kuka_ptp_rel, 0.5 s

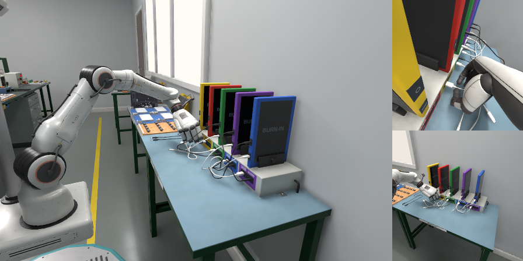R joints -26 35 75 -73 97 112, 725 124 40, 35 -8 -93, -12 -99 4, 4, tips 25 48 155, 25 85 157, 9 62 105, -14 57 92, -30 55 83. Torso joints 272. Base. Camera 186 -812 452, 47 83 -30, 88 -48 2

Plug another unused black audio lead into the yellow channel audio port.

PTP_REL {A1 -1.69, A2 -10.10, A3 12.89, A4 2.56, A5 -12.49, A6 -1.21}
GRIP(7.2)
SET_thumb({thumb_x -0.2, thumb_y -1.4, thumb_z 0.1})
SET_index({index_x 0.2, index_y 1.6, index_z -0.1})
SET_ring({ring_x 0.1, ring_y 0.1, ring_z 1.1})
SET_little({little_x 0.1, little_y -0.4, little_z 1.1})
SET_base({forward -0.3, left 0.0, turn_left 0.03})
